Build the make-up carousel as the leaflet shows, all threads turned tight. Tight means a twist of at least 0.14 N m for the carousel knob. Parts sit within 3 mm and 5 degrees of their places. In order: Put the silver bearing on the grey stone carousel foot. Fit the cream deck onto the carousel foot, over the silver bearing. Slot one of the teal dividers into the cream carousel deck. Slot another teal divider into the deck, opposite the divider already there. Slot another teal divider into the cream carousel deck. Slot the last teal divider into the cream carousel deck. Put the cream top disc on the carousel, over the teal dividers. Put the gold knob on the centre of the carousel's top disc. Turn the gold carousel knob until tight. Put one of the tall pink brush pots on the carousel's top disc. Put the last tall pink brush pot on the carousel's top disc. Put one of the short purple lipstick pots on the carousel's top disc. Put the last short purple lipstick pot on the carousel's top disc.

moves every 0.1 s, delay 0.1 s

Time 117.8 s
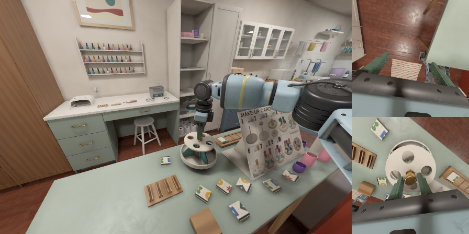C527 R525580365500600500538500592039e582522313 L377577237500600501593500536110e363546166

R500500500500497500500
R500500500500486500500
R500500500500472500500
R500500500500459500500e500502501
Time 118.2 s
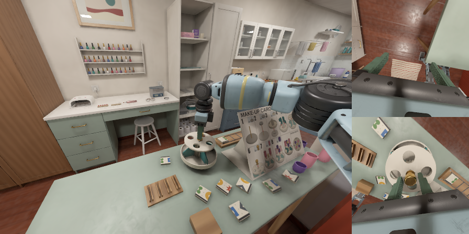C527 R525580365500600500530500595039e582522314 L377577238500600501593500536110e363546166

R500500500500450500500
R500499500500446500500
R500500500500446500500e501504501
R500500500500445500500
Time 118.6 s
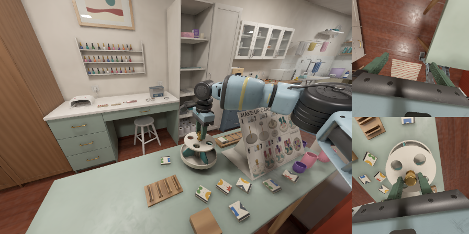C527 R525580365500600500463500593039e583524314 L377577238500600501593500536110e363546166

R500499500500445500500
R500500500500444500500e501504501
R500500501500445500500
R500500500500445499500
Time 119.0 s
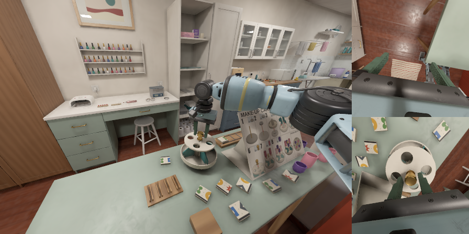C527 R525580365500600500407500536039e583526314 L377577238500600501593500536110e363546166

R500501500500445499500e499502501
R500500500500445500500
R500499500500445500500
R500500500500444500500
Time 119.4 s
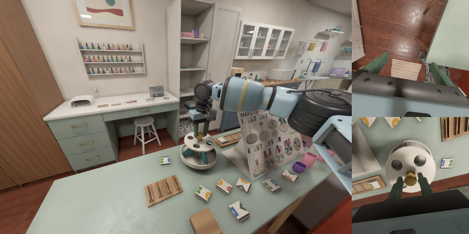C527 R525580366500600500410500457039e583528315 L377577238500600501593500536110e363546166

R500500500500444500500e500503501
R500501500500445500500
R500500500500446499500e500502500
R500500500500445499500
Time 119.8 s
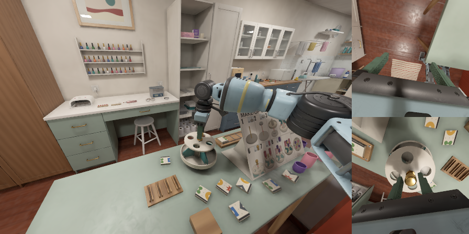C527 R525580366500600500470500405039e584530315 L377577238500600501593500536110e363546166

R500499500500445500500e500500500
R500500500500445500500
R500500500500444500500
R500500500500444500500
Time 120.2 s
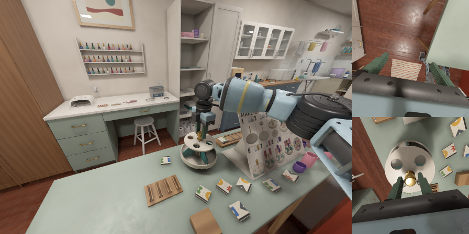C527 R525580365500600500548500412039e584530315 L377577237500600501593500536110e363546166

R500500500500445500500e501502500
R500500500500444500500
R500500500500445500500
R500501500500445499500e500502500
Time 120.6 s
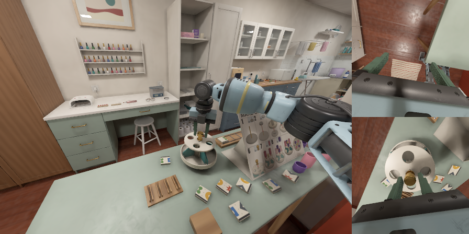C527 R525580366500600500597500476039e584532316 L377577238500600501593500536110e363546166

R500500500500446500500
R499499500500456500500
R500500500500468500461
R500500500500483500500e501499499
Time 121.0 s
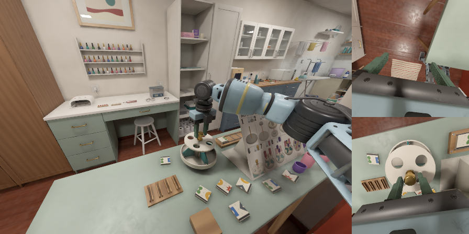C527 R525580366500600500587500549039e584534316 L377577238500600501593500536110e363546166

hold
hold
R501500500500503500500
R501501500500514500500
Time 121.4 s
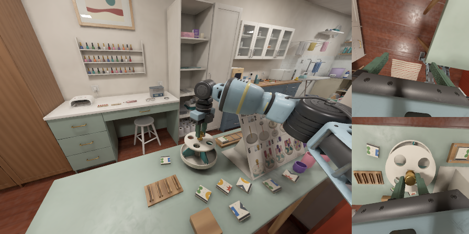C527 R525580365500600500579500562028e584533316 L377577237500600501593500536110e363546166

R501501500500527500500
R501501500500541500500e501497499
R501501500500551500500
R501502500500555500500
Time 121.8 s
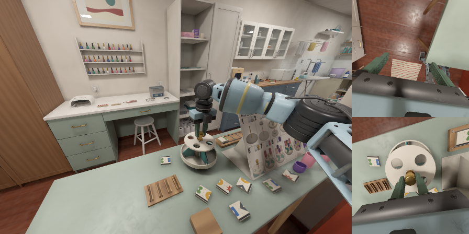C527 R525580365500600500596500530028e584533316 L377577238500600501593499536110e363546166

R501502500500556500500e500496499
R501502500500556500500
R501502500500556500500
R501502500500556500500e501498499
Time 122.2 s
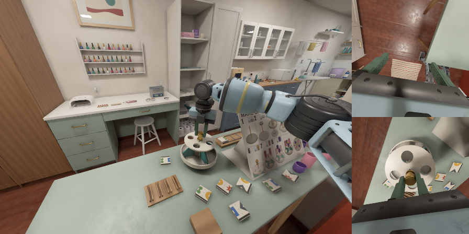C527 R525580365500600500587500451028e584531316 L377577237500600501593500536110e363546166

R501502500500556500500
R501502500500556500500e500495499
R501502500500556500500
R501502500500555500500
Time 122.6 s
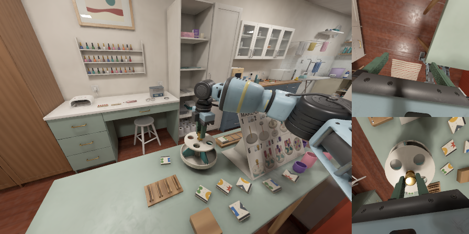C527 R524580365500600500523500403028e583530315 L377577237500600501593500536110e363546166

R501502500500555500500
R501502500500555500500e500495499
R501502500501555500500
R501502500501555500500
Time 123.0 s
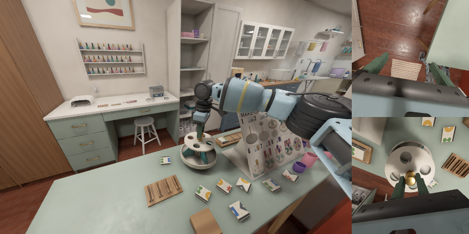C527 R524580366500600500445500416028e583529315 L377577238500600501593500536110e363546166

R501502500500555500500e500496499
R501502500500555500500
R501502500500556500500
R501502500500555500500e499495499
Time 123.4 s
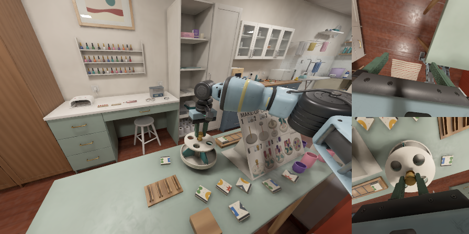C527 R525580366500600500402500483028e583528315 L377577238500600501593499536110e363546166

R501502500500555500500
R501502500500555500500
R501502500500555500500e499495499
R500502500500556500500
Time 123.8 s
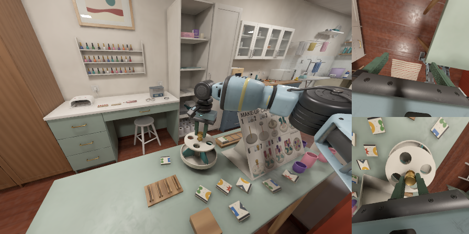C527 R525580366500600500420500560028e583526314 L377577238500600501593500536110e363546166

R500502500500556500500
R500502500500556501500e499495499
R500502500500553501500
R500501500500543500500
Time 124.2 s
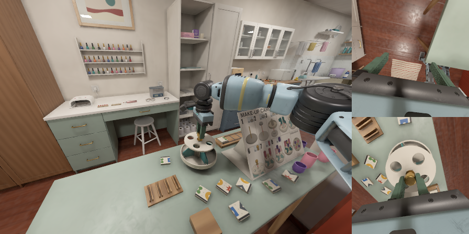C527 R525580366500600500490500599028e582524314 L377577238500600501593500536110e363546166

R500501500500532500500
R500501500500517500500
hold
hold
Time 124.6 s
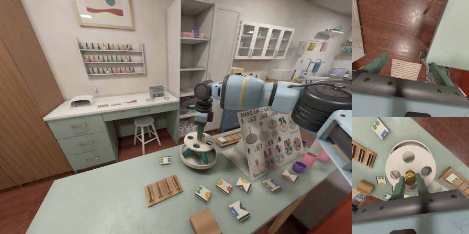C527 R525580365500600500537500593028e582523314 L377577238500600501593500536110e363546166

R500501500500500500511
hold
hold
hold
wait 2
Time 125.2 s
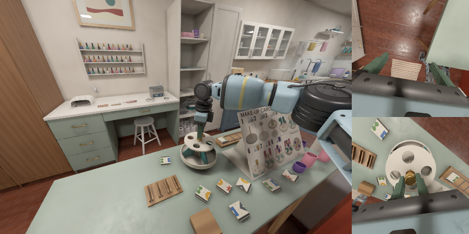C527 R525580365500600500538500593032e582523314 L377577238500600501593500536110e363546166

hold
hold
R500500500500498500500
R500500500500486500500e500498499
R501500500500472500500
